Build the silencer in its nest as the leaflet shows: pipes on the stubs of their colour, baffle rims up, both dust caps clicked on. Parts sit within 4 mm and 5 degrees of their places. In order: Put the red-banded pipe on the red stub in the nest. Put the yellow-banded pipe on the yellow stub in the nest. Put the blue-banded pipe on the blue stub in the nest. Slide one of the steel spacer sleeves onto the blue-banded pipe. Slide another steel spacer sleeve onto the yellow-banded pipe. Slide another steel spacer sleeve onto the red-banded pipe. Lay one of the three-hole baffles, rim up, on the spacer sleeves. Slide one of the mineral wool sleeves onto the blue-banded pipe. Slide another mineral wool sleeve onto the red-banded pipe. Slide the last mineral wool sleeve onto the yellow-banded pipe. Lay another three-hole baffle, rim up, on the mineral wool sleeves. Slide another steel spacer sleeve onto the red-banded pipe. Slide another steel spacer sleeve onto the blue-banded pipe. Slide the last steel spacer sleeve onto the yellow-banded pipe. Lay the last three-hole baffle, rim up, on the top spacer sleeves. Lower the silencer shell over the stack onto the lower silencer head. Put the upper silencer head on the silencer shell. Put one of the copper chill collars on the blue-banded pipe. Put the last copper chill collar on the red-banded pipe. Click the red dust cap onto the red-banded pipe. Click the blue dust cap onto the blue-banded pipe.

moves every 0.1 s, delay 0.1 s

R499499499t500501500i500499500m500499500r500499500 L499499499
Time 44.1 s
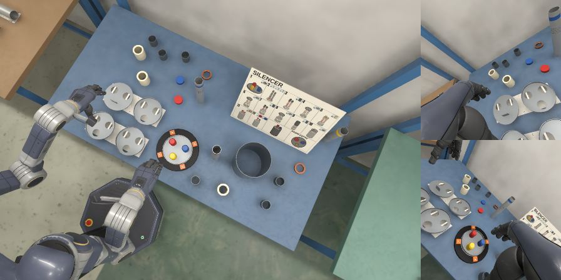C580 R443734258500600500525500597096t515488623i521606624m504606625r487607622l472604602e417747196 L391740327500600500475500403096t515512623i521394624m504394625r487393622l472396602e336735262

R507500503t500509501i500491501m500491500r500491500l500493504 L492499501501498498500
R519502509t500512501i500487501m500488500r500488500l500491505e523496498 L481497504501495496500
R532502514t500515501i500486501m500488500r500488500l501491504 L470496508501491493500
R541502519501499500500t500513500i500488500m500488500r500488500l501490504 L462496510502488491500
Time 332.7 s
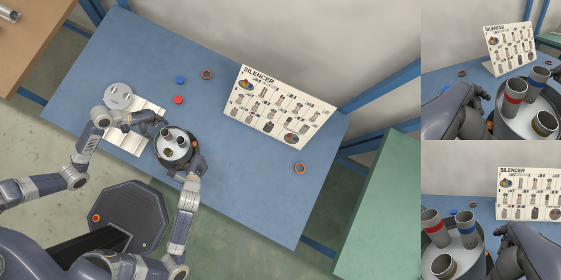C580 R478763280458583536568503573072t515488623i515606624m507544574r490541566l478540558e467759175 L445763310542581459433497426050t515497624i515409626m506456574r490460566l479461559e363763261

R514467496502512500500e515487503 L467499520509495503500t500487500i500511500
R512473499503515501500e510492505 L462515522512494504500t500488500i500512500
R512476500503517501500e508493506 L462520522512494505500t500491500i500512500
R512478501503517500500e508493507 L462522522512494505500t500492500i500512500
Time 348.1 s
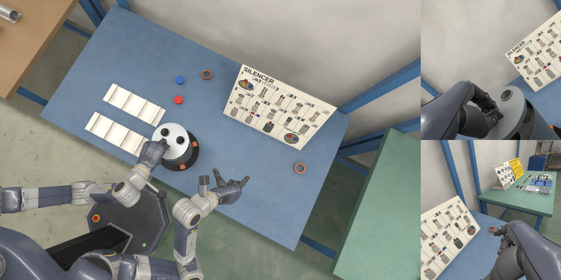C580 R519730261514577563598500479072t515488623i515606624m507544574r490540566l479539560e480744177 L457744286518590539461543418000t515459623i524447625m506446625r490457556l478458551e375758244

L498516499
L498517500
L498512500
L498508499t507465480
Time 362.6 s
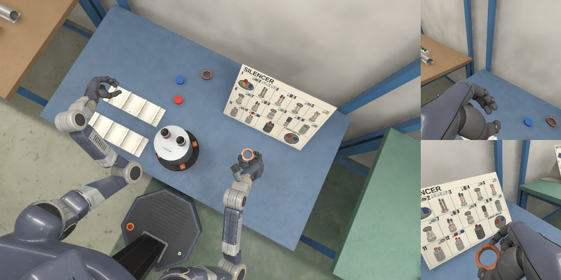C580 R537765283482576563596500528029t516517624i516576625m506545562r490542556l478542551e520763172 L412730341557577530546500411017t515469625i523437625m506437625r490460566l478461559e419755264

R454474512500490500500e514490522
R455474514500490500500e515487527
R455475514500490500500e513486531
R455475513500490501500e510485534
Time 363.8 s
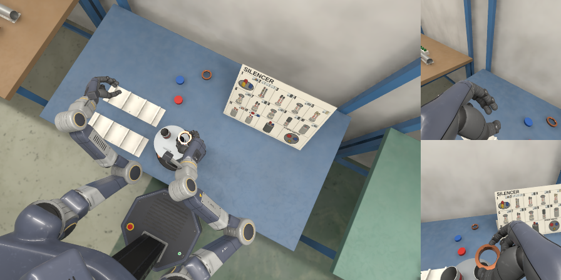C580 R475739295457576549575500566029t516517624i516576625m506545562r490542556l478542551e527746211 L412731341557577530546500411017t515469625i523437625m506437625r490460566l478461559e419755264

R492511497
R499505498
hold
R500499499501499500500
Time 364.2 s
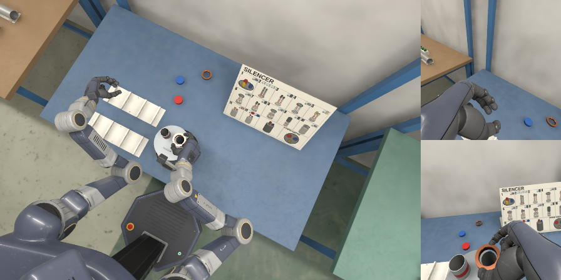C580 R471743294456576548574500568029t516517624i516576625m506545562r490542556l478542551e525748210 L412730341557577530546500411017t515469625i523437625m506437625r490460566l478461559e419755264

hold
R500499499500500500500
R500501500
R501503501500500501500
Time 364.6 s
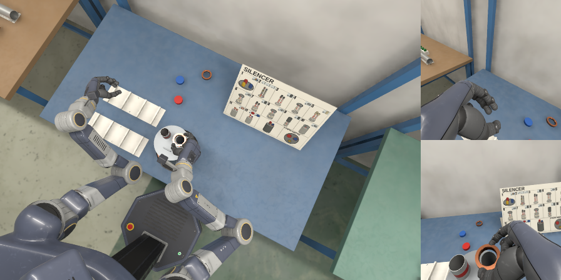C580 R471743294456576548573500568029t516517624i516576625m506545562r490542556l478542551e525749210 L412730341557577530546500411017t515469625i523437625m506437625r490460566l478461559e419755264

R501505501
R500507500500500501500
R500511499
R500516498
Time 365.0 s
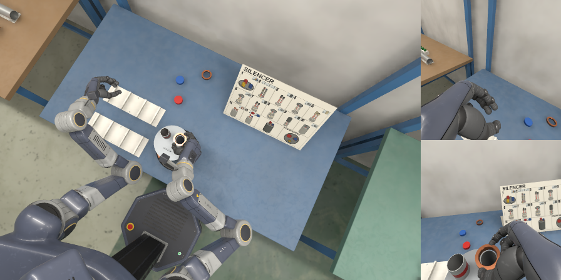C580 R471746295454575548573501568029t516517624i516576625m506545562r490542556l478542551e524750208 L412730341557577530546500411017t515469625i523437625m506437625r490460566l478461559e419754264

R500519499e498509489
R500519499e499507490
R500515499e497507491
R500511499e497505493
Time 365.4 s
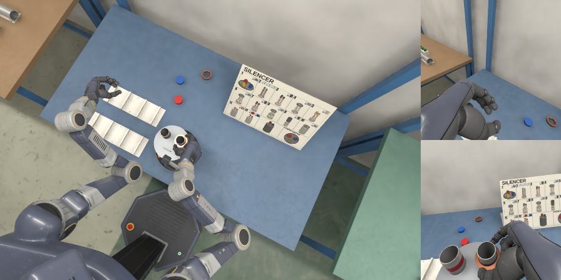C580 R472754295454575548573501568029t516517624i516576625m506545562r490542556l478542551e523754203 L412730341557577530546500411017t515469625i523437625m506437625r490460566l478461559e419755264

R500506499e498503496
R499502499
hold
hold
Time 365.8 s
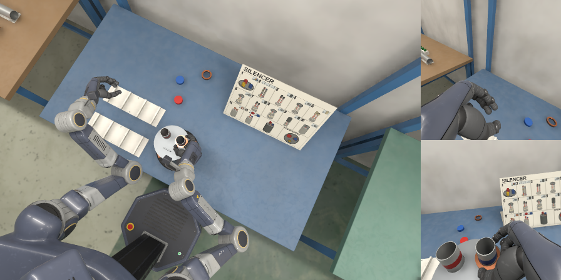C580 R472757295454575548573501568029t516517624i516576625m506545562r490542556l478542551e522756201 L412730341557577530546500411017t515469625i523437625m506437625r490460566l478461559e419755264

hold
hold
R500500499
hold
Rt504529492r500501499
R501500499
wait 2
Rt501515498i501486498
Rt499500500i500499500
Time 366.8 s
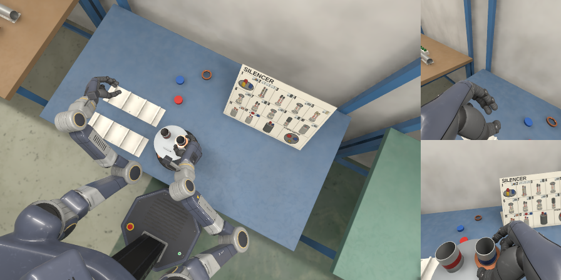C580 R472757295454575548573500568029t517517624i516576625m506545562r490543556l478542551e522757200 L412730341557577530546500411017t515469625i523437625m506437625r490460566l478461559e419755264

Rt500499500i500501500
R499500499t500498500i500503500
Rt500498500i500504500
Rt500493500i500508500m500499503r500499502l500499501
Rt499492500i499512500m500499507r500497503l501497503
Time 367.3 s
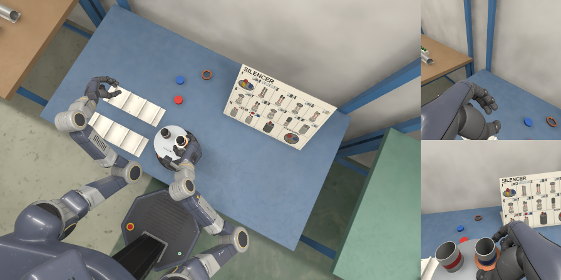C580 R472757295455575548573500568033t517513624i516578625m506545562r490543556l478542551e522757201 L412730341557577530546500411017t515469625i523437625m506437625r490460566l478461559e419755264

Rt499494500i499511500m500498507r500498506l501498505
Ri499503500m500499507r500499504
Rt498499500i500498500m500500505l500500502
Rr500500502l500500502
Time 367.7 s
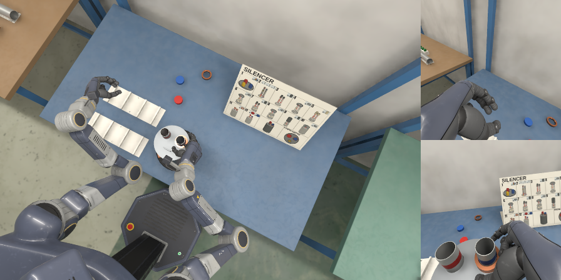C580 R472757295454575548573501568045t516506625i515590626m506543570r490540561l479539555e522757201 L412731341557577530546500411017t515469625i523437625m506437625r490460566l478461559e419755264

Rt498500500i500498500m500501502r500500502
Rr500500502
Rt498501500r500500502l501500502
Rr500500502
Rr500500502 Lt500501500i500498501
Rt497501499l500500501 Lt500510502i500487503m499507494
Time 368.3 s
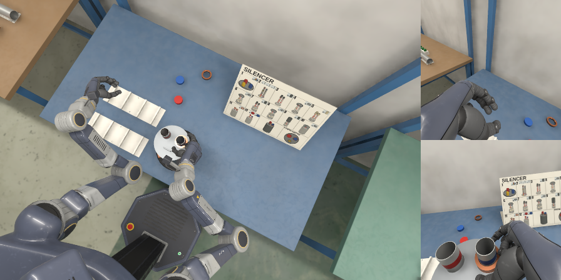C580 R472757295454575548573501568044t516506625i515587626m506544574r490540565l479539559e522757201 L412730341557577530546500411017t515469625i523437625m506437625r490460566l478461559e419755264

Lt500525502i498472502m499519476
Lt500536499i496465498m499519460
Lt500532496i493471495m501508462
Li493484496m501501478
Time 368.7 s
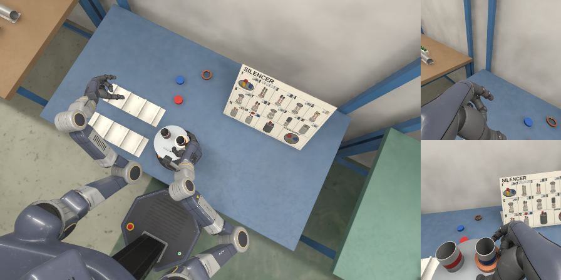C580 R472757295454575548573501568044t515507624i515587626m506544574r490540566l479539560e522756201 L412730341557577530546500411053t515499626i521405627m505458592r490460566l478461559e419755264

Li496494498m501501491
Lm500500495
hold
Rt498500501 Lt500497501i500505501
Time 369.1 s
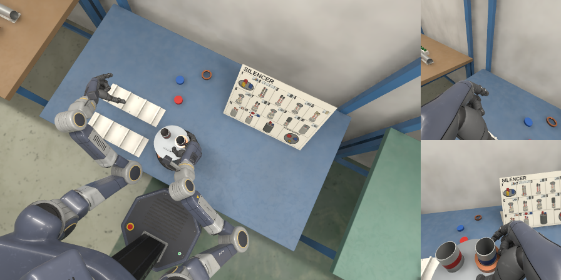C580 R472757295454575548573501568044t515507624i515587626m506544574r490540566l479539560e522756201 L412730341557577530546500411071t515512623i515395624m506457576r490460566l478461559e419755264

R506495493 L505505499500502500500t500489502i499510502m500500499
R513489485 L513514499500506500500i499509501
R518481479t501500500 L521522499500509500500i500507501
R521473477e515490489 L526528499500511500500t500496500i500505500
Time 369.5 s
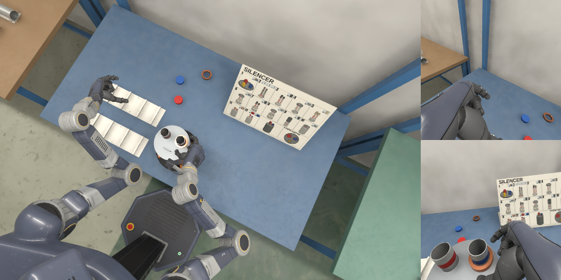C580 R476754290454575548573501568044t513507625i515587626m506544574r490540566l479539560e523757198 L416735341558577526541500409057t515502625i515405625m506456574r490460566l478461559e418756262

R524468481500502500500e518484495 L529531499500512499500t500497500i500504500
R527466488499504499500 L530532499500513499500t500497500
R534473494499506499500 L529533499501513499500t500493501i500507501m500500499r500500499
R542485498500509500500 L529533500501512500500t500501500i501500500m501500500r499500500
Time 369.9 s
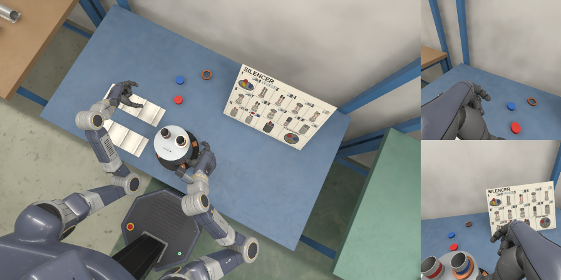C580 R488740284457575550576500565044t515507625i515587626m506544574r490540566l479539560e530751195 L429749341563576514523500403050t515498625i515409626m506456574r490460566l478461559e416763254

R547492497500511500500e508496483 L528531499500512500500t500495500i500506500m500500499r500500499
R549493495500511500500e509495482 L527528499500511499500t501484499i501516499m500500497r500500498l501499498
R549493493500511499500e507497483 L521523499500509499500t500501499i500497499m500500499r500500499l501500500
R547493491500511499500e505497485 L515516499500506500500i500491500m500500502r500500501l500500501
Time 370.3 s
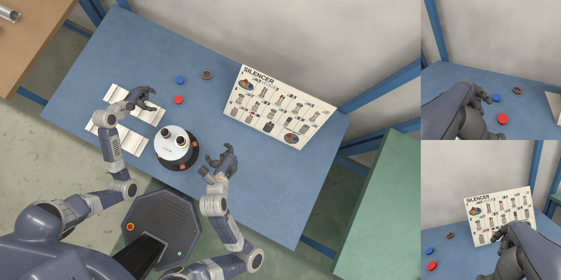C580 R509736282466575556586501552044t515507625i515587626m506544574r490540566l479539560e534749189 L442763340565576503505500400033t515487625i515422626m506456572r490460564l479461558e412767248

R546493489500511499500e504497485 L508509500500503500500
R546494487500512500500e504497485 Lt500504500
R546493485500512500500e504496486
R545493483499512499500e504496487 L498499499501500500500
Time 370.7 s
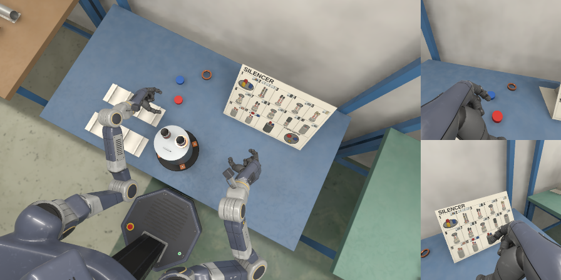C580 R531734278476576561593501536044t515507625i515587626m506544574r490540566l479539560e536748181 L445766340565576500501499400049t515497624i515409626m506456575r490460566l478461560e412767247

R543493483499512499500e504495488 L499499499
R539493483500512499500e503496489
R532494485500510499500e502497492
R522496489500507500500e502497495
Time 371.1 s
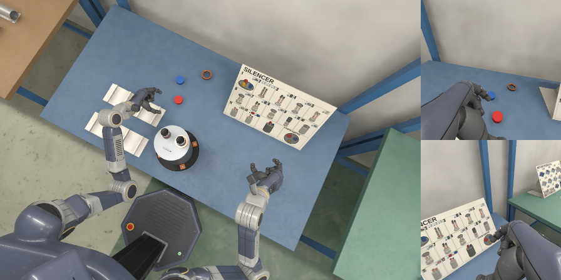C580 R550731270488576564598500519044t515507625i515587626m506544574r490540566l479539560e538746176 L445766340565576500501500400050t515497624i515409626m506456575r490460566l478461560e412767247

R512497494500504500500
R503498498
R499499499
hold
hold
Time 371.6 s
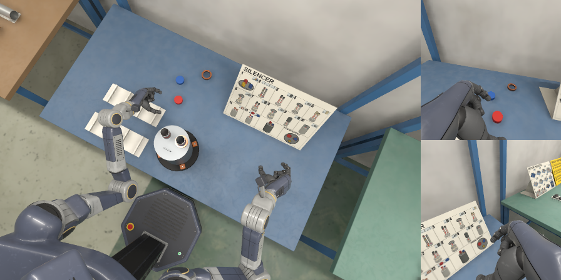C580 R555730268491576564599500514044t515507625i515587626m506544574r490540566l479539560e538745174 L445766340565576500501500400050t515497624i515409626m506456575r490460566l478461560e412767247

hold
hold
R498499500
hold
R498499500
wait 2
B501500500
B507502500
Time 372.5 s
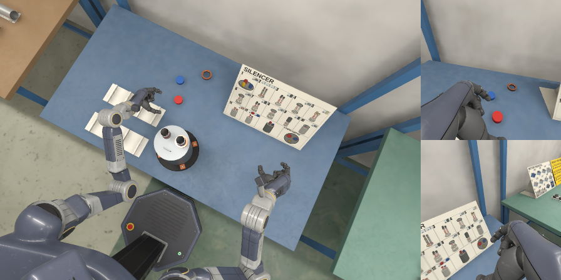C580 R555730268491576564599500514044t515507625i515587626m506544574r490540566l479539560e538745174 L445766340565576500501500400050t515497624i515409626m506456575r490460566l478461560e412767247

B517506500
L500501502 B527509499
B536512499
B543514500
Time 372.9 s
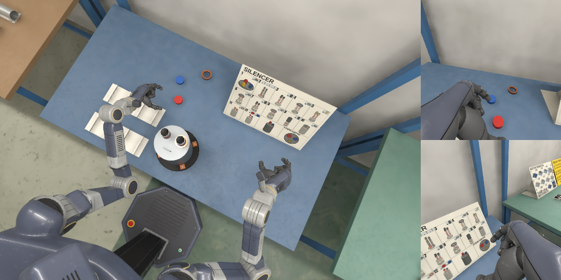C580 R556730274491576564599500514044t515507625i515587626m506544574r490540566l479539560e539745181 L446765346565576501500501400050t515497624i515409626m506456575r490460566l478461560e413767254

B549516500
B551517499
B552517499
B550516499
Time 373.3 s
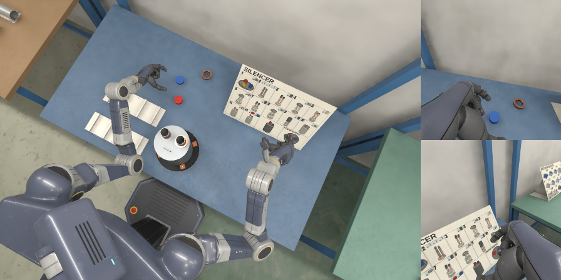C580 R560730297491576564599500514044t515507625i515587626m506544574r490540566l479539560e543745203 L450766369565576500500500400050t515497624i515409626m506456575r490460566l478461560e417767276

B547515499
B541514499
B534511500
B525508500
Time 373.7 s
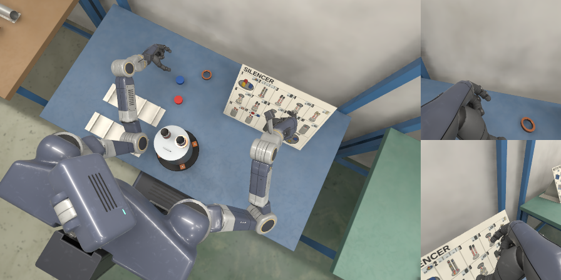C580 R564730319491577564599500513044t515507625i515587626m506544574r490540566l479539560e546745224 L454766391565576500500500400050t515497624i515409626m506456575r490460566l478461560e420767297

B514505500
hold
hold
hold
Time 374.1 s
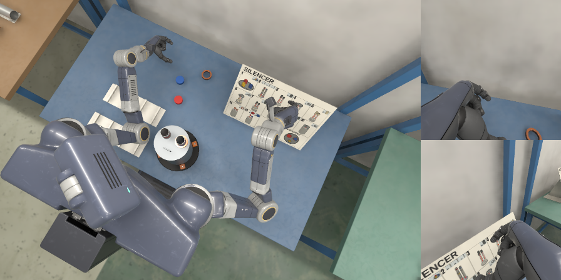C580 R565730326491577564599500513044t515507625i515587626m506544574r490540566l479539560e547745231 L455766399565576500500500400050t515497624i515409626m506456575r490460566l478461560e421768305

hold
hold
hold
hold
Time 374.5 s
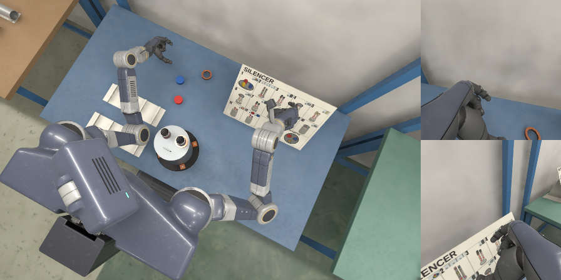C580 R565730325491576564599500513044t515507625i515587626m506544574r490540566l479539560e547745231 L455766398565576500500500400050t515497624i515409626m506456575r490460566l478461560e421767305

hold
hold
hold
L507508497500503500500
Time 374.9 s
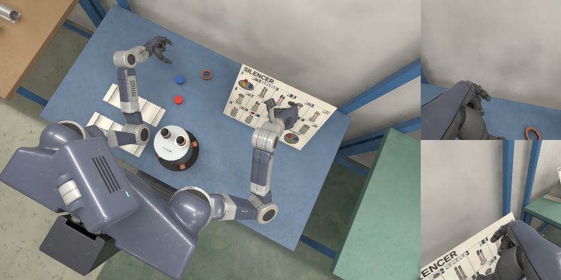C580 R565730325491576564599500513044t515507625i515587626m506544574r490540566l479539560e547745231 L455766398565576500500500400050t515497624i515409626m506456575r490460566l478461560e421767305

L517517495500507500500
L523524496500510500500
L527529498500511499500
L529532500500512499500
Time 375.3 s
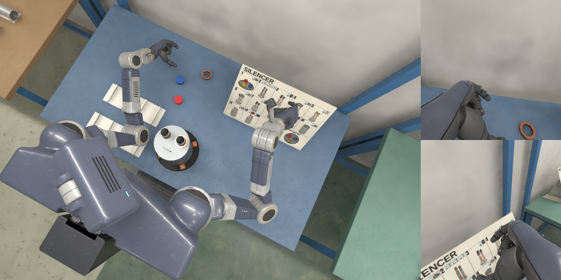C580 R565730326491576564599500513044t515507625i515587626m506544574r490540566l479539560e547745231 L462773397564576494490500400050t515497624i515409626m506456575r490460566l478461560e421768304

L529532500500513500500
L529532500500513500500
L530532500500512499500
L528530500501511499500
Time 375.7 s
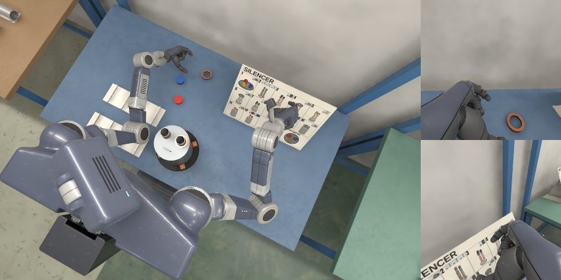C580 R565730326491576564599500513044t515507625i515587626m506544574r490540566l479539560e547745231 L476787396562576481471499404050t515497624i515409626m506456575r490460566l478461560e422767307

L525527499501510500500
L518520500500508500500
L512514500500506499500
L506507499
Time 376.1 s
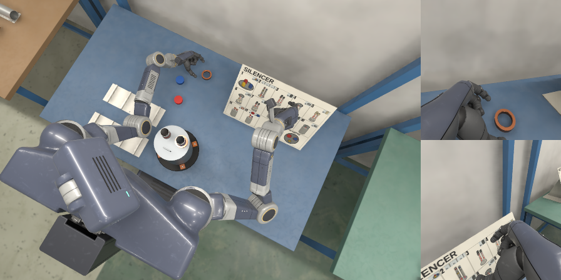C580 R565730326491576564599500513044t515507625i515587626m506544574r490540566l479539560e547745231 L487800396559576471456499410050t515497624i515409626m506456575r490460566l478461560e424763313

hold
L499499499
hold
L500501499
